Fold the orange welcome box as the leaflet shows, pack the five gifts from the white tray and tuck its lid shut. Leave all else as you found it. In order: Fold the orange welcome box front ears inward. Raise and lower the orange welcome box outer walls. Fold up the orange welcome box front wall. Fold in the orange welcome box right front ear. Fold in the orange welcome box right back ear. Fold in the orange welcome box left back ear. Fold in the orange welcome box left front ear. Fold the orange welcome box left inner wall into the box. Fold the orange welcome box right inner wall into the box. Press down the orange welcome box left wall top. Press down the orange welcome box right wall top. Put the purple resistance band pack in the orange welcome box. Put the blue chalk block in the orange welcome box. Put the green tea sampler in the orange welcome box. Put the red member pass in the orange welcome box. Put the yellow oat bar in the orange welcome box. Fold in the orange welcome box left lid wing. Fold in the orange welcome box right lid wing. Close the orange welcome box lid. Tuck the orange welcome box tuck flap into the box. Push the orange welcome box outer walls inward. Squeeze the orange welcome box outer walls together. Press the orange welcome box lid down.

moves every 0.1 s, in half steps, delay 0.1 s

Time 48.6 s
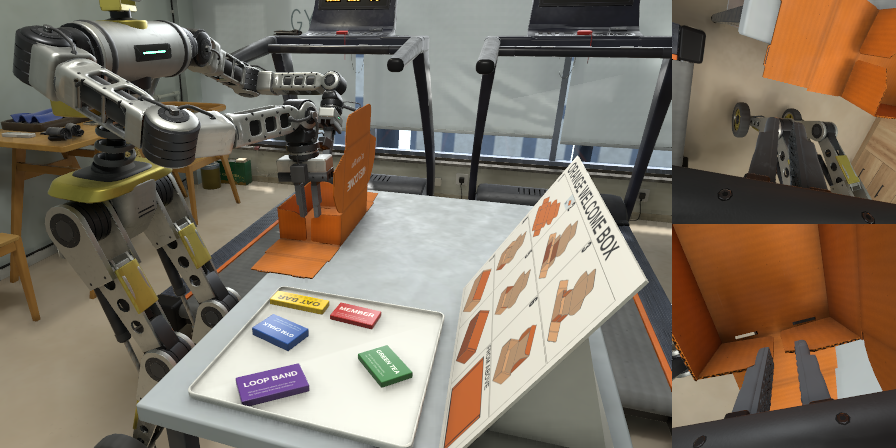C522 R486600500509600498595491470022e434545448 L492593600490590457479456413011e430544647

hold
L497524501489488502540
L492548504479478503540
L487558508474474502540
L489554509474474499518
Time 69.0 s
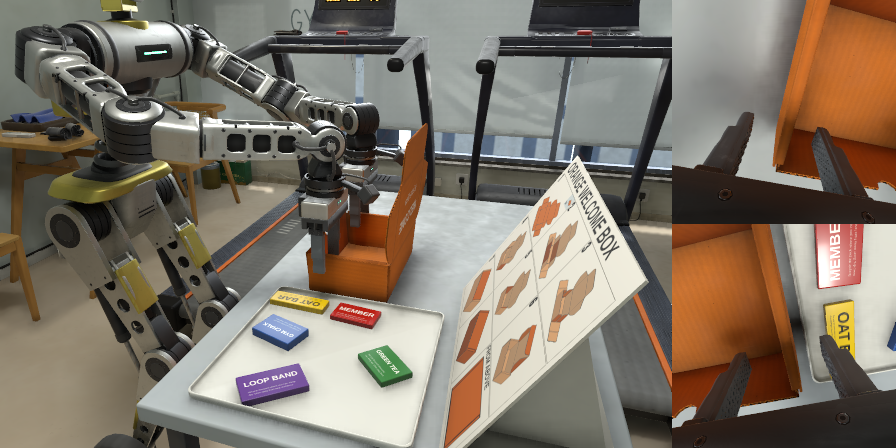C522 R497597446500600500469500405067e426537431 L513598499500600500468500405056e469545556

R492458473 L513458523
R484490453 L513492541
R487520462 L511520534
R494536484 L504534515
R499542494 L502542504
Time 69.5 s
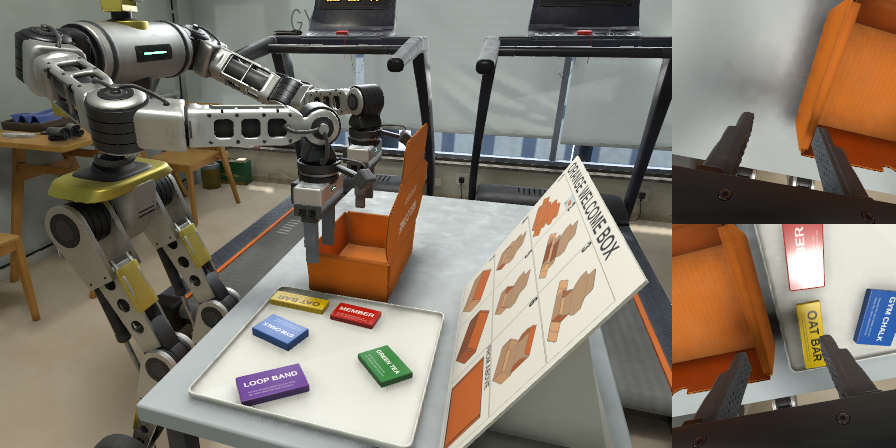C522 R494596439500600500469500405067e423535427 L516596505500600500469500405056e471546561

R501540498 L500540500
R502526501 L501534503
hold
hold
R501504498
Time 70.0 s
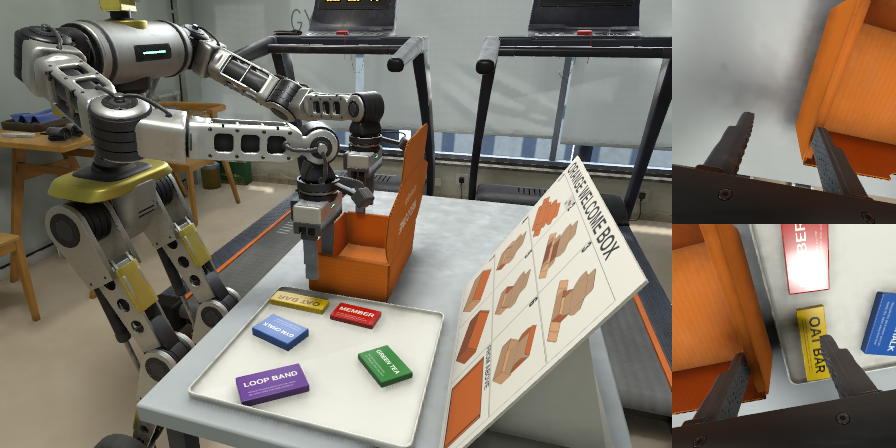C522 R494601439500600500469500405067e424538428 L516597505500600498469498405056e471547562

hold
R503498499
R504474501
R504454498500504500500
R501464491
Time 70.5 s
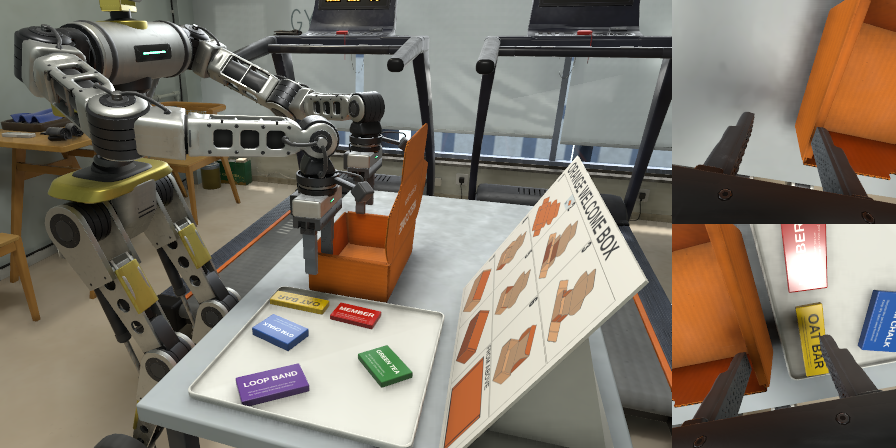C522 R494595439501600499468500405067e423536427 L516598505500600497469497405056e471547562

R499488487
R500510490
R502526497
R503538499
R503542499
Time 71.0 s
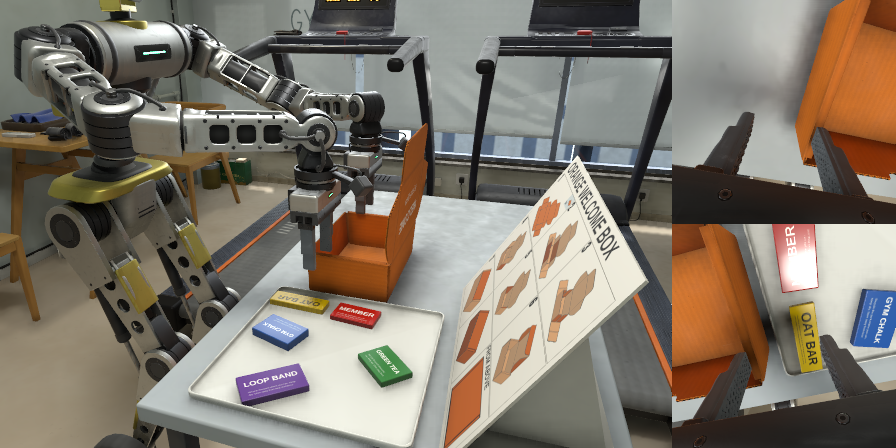C522 R493597438500600500468500405067e423537427 L516598505500600497469497405056e471547562

R502534497
hold
R501532496498500503500
hold
hold
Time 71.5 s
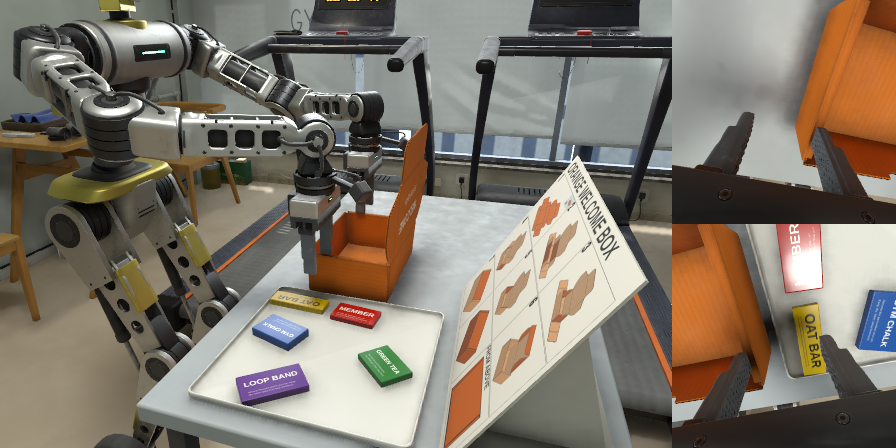C522 R494597438502600502468503405066e422537427 L516597505500600497469497405056e471547561

R500486490 L501490506
R491448482495498504500e492468480 L502452511504504501500
R466444462496488499500e463468458 L504436515496514495500
R435472443496476499500e440482447 L498450521488526492500
R424504431499472502500 L500476522487530491500
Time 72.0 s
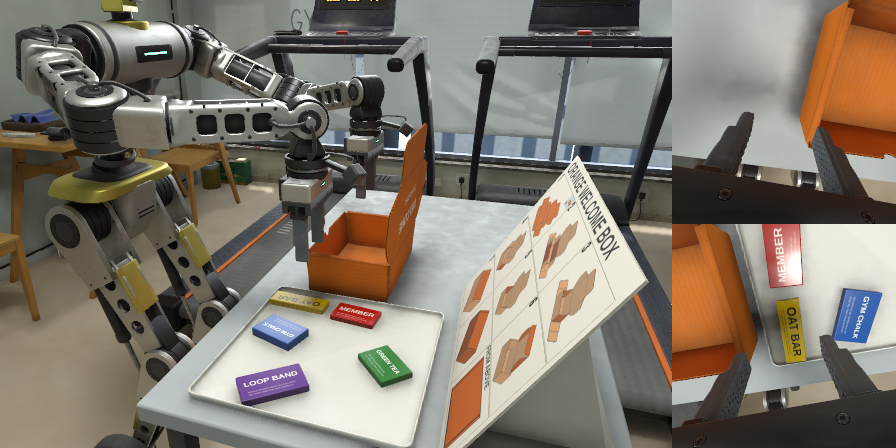C522 R486589430501600500477500403067e415532419 L516587508502600494459496409056e473546568

R422516430502470501500 L501490520487530494500
R422518430500470500500 L501492520487532494500
R422516430500470500500 L501492520486532493500
R422518430500470500500 L499494519485530494500
R420518429500470500500 L499492519485530494500
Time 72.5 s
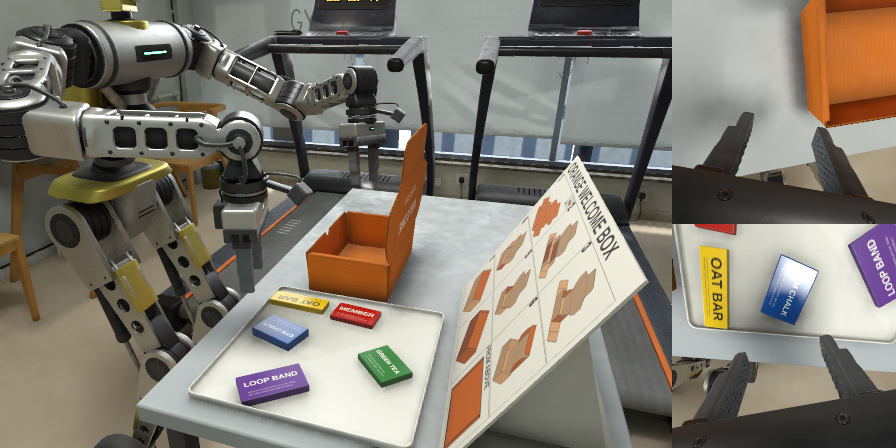C522 R465593410501600500505500400067e393532407 L516585514505598480434488426056e473550581

R420518429499470502500 L499492519486530493500
R421518431499470502500 L501492520486530493500
R421518431502470501500 L498494521486530493500
R427516433500472500500 L499492519486530493500
R455510460500484500500 L498492521486532493500
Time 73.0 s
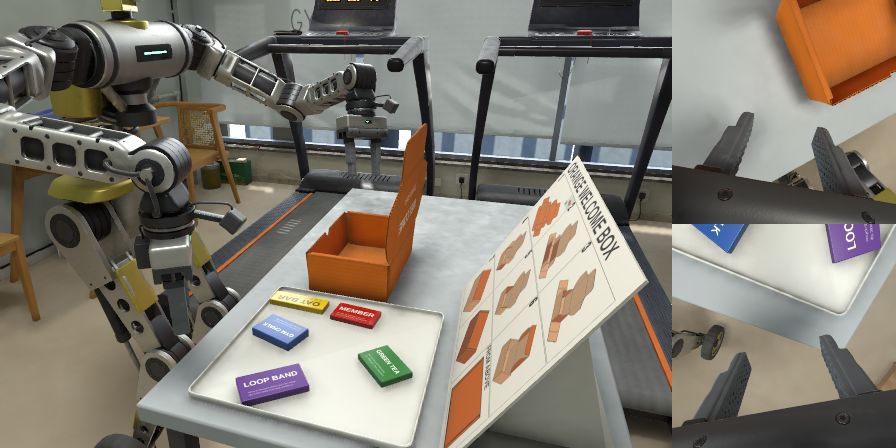C522 R444598391500600500533500406067e374528404 L516582519504594465415485450056e471552592

R485504487 L499492519485530494500
L501498513491518496500
hold
L498500499
hold
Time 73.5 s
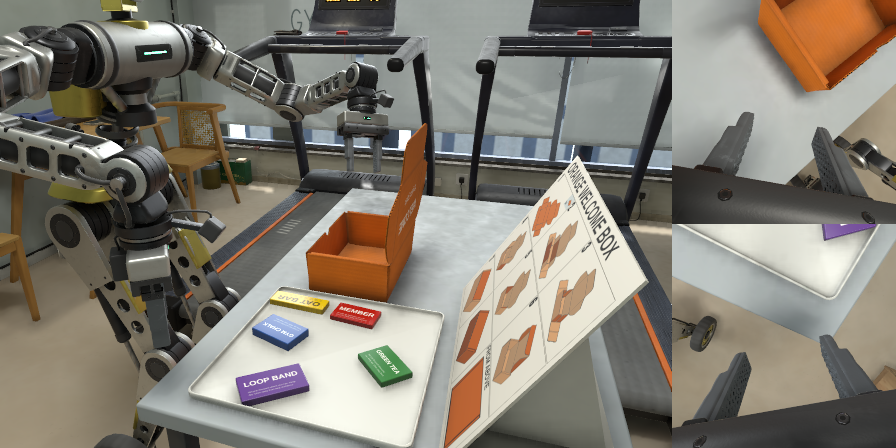C522 R442599390500600500535500406067e373528404 L516581522502591458408485464056e470553597

hold
B509500500
B523500500
B539500500
B549500499
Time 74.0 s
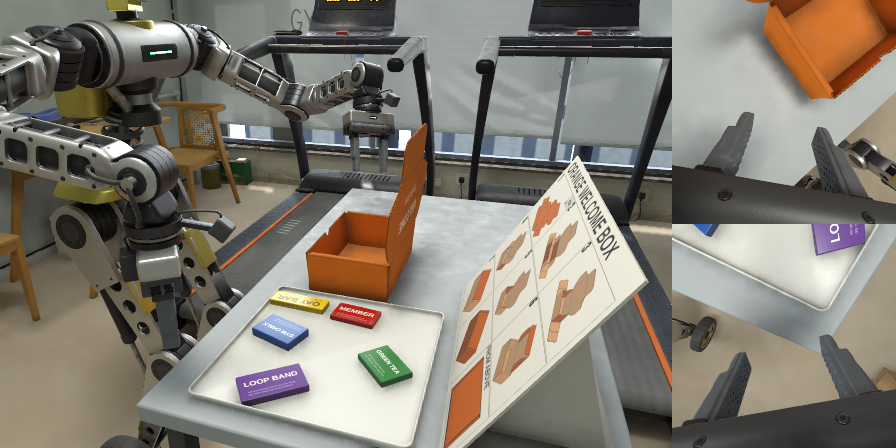C522 R450598387500600500535500406067e381528401 L524581519502591458408486464056e478553594

B553500499
B550500500
B541500500
B527500500
hold
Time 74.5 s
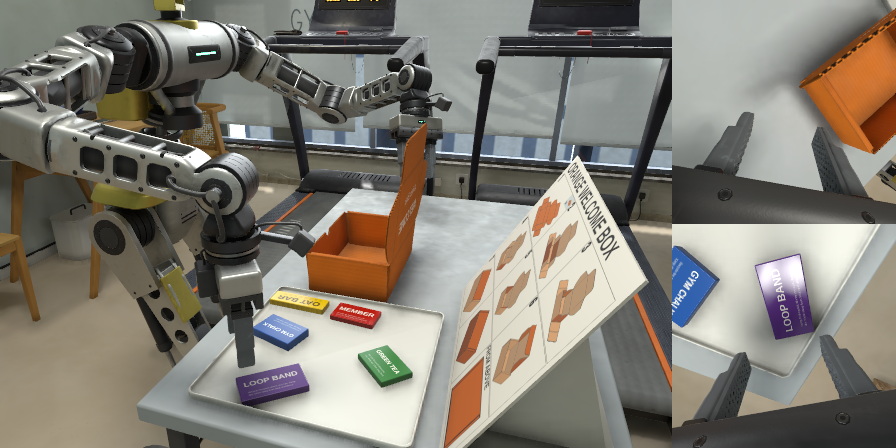C522 R473599379500600500534500406067e404528393 L548582511502591458408485464056e501553586

hold
hold
hold
hold
hold
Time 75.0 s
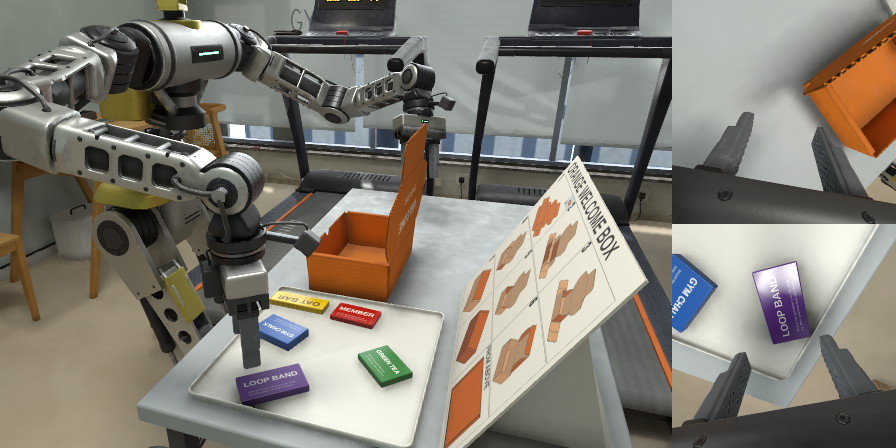C522 R473599379500600500534500406067e404528394 L547581511502591458408485464056e501553586

hold
R528526505500500500503
R552550509500498500500
R546558510500498500495
R525550505
R511544502
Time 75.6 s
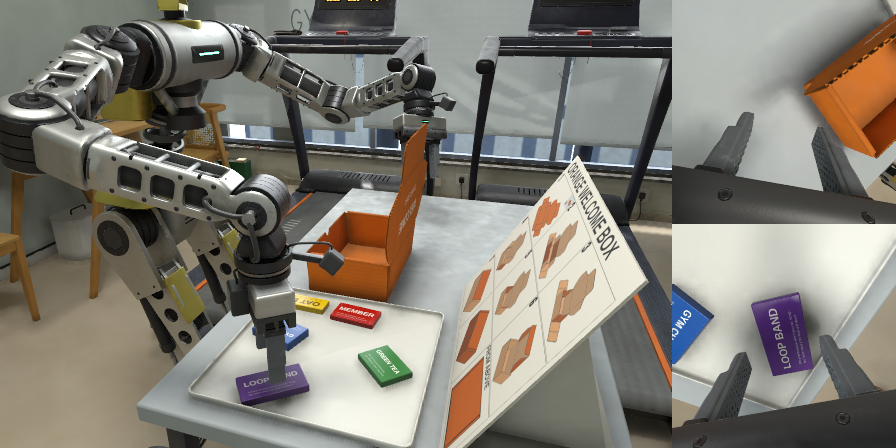C522 R481608381500600500535500406065e414534396 L547581511502591458408485464056e501553586

R502540501
R500524500
R500506500
hold
R500500500
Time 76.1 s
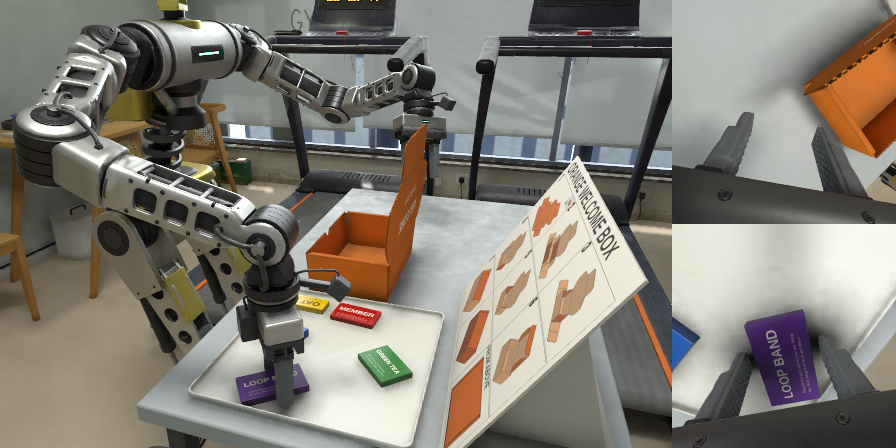C522 R482615381500600500535500406065e415536396 L547581511502591458408485464056e501553586

R500500500500500500480
hold
hold
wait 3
R500496500
R502474501
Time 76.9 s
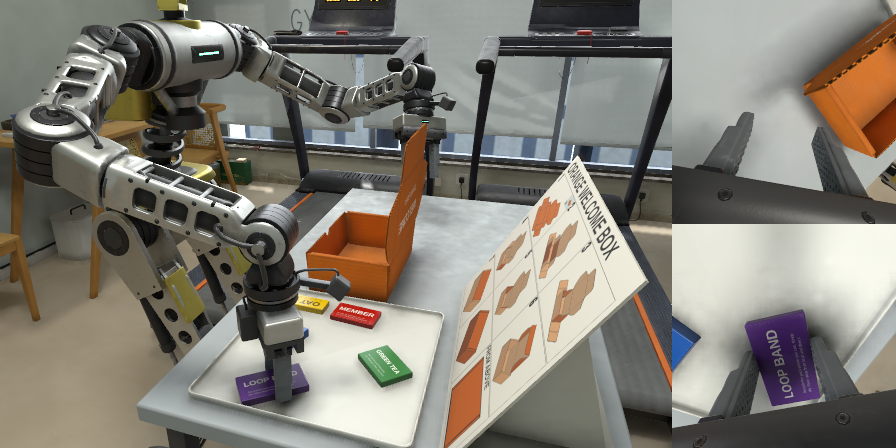C522 R482615381500600500535500406049e415536396 L547581511502591458408485464056e501553586

R503452509500502500500
R510442536500510500500
R518446566500520500500
R524450582500524500500
R526456590502526501500
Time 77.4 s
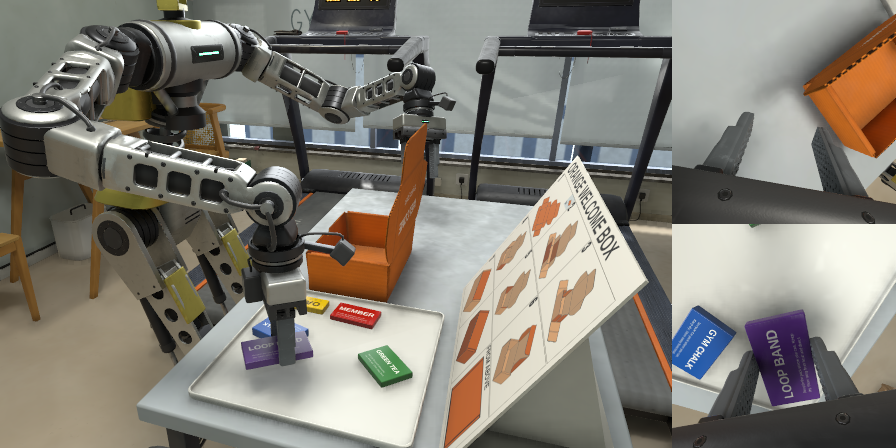C522 R485602391501600500525499403049e414533395 L547581511502591458408485464056e501553586

R528460594502526501500e529494503
R529464595500524500500
R533472597500522500500
R535482597502520501500
R537490598502518501500
